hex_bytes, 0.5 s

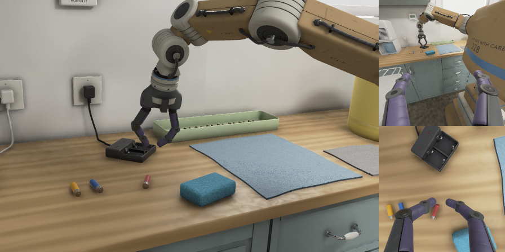R -69 326 932, -14 96 22, 96 8 27, 18, tips 0 -20 144, 0 15 144. L 353 193 245, -23 23 94, 97 1 24, 126, tips 0 75 146, 0 -74 147. Camera 411, 1 29 96, 100 -4 0

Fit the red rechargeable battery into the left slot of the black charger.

55B70C92768B6F5B0EC808008198068008008008027FC807800800800000800800800800800800
